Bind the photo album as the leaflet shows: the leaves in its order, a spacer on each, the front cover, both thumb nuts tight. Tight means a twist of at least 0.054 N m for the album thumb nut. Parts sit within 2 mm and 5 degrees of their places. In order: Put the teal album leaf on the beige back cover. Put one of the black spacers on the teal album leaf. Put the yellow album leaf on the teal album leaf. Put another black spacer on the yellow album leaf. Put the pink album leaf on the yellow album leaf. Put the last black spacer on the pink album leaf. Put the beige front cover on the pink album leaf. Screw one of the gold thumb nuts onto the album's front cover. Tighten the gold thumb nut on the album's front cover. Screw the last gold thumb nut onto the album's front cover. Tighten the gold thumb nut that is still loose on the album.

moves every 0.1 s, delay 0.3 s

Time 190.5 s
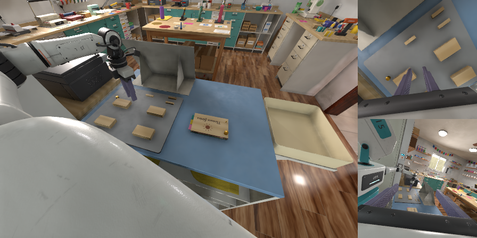C550 R594508274419507558556485581128e620560194 L434605377500600500582500443036e391536315 E534550

L460505516501463501500
L471504512501473501500
L482503508500482501500
L492501505500491501500
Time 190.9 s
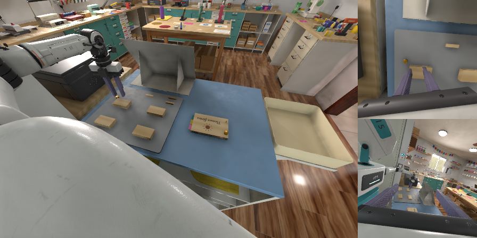C550 R594508274419507558556485581128e620560194 L416607384500600499600500498036e390536314 E534550

hold
L500500500
hold
L500501501
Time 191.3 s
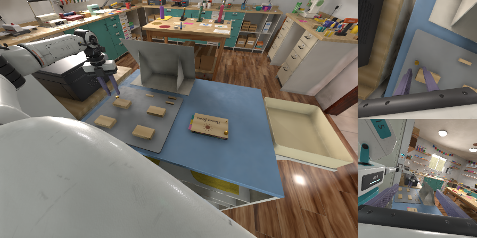C550 R594508274419507558556485581128e620560194 L409608388500600499598500521036e391537315 E534550

L499505505
L498510510
L498515511e508499509
L498517509501500500500e507500507
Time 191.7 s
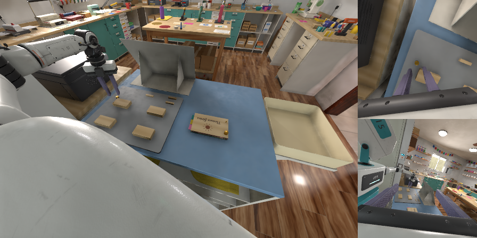C550 R594508274419507558556485581128e620560194 L409608388500600500598500521036e391537315 E534550

L499516505e504502504
L499514502e501503502
L500508501e500501501
L500502500e500500501
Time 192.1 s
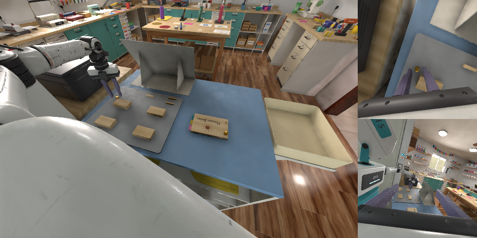C550 R594509274419507558556485581128e620560193 L408615392500600500598500521036e395537319 E534550

Le500500500
hold
hold
L500500500500500500474
